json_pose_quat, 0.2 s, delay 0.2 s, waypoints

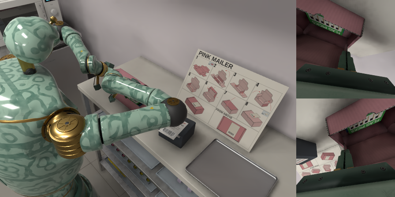R 491 -90 120, 74 -1 -67, 13 98 12, 2. L 491 91 121, 74 2 -67, -12 99 -11, 2. Base. Camera -44 -702 775, 52 56 -65, 73 -68 0
{"right": {"position": [0.491, -0.090, 0.120], "rotation": [0.405, 0.083, 0.910, 0.032], "gripper": 0.002}, "left": {"position": [0.491, 0.091, 0.121], "rotation": [0.404, -0.077, 0.911, -0.024], "gripper": 0.002}, "base": [0.000, 0.000, 0.000]}

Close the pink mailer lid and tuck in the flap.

{"right": {"position": [0.485, -0.087, 0.089], "rotation": [0.516, 0.079, 0.852, 0.042], "gripper": 0.000}, "left": {"position": [0.484, 0.091, 0.090], "rotation": [0.513, -0.070, 0.855, -0.033], "gripper": 0.000}}
